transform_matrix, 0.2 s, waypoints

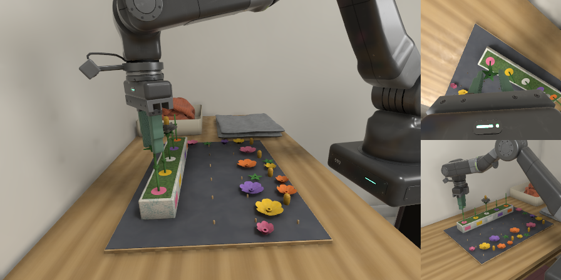R 724 91 161, 0 0 -100, 48 -88 0, 34. Camera 673 522 309, -14 -94 -33, -99 16 -3
matrix: 0.880 0.475 -0.002 0.724 0.475 -0.880 0.004 0.091 0.000 -0.005 -1.000 0.161; gripper: 0.034

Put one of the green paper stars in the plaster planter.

matrix: 0.880 0.475 -0.002 0.724 0.475 -0.880 0.004 0.091 0.000 -0.005 -1.000 0.159; gripper: 0.033
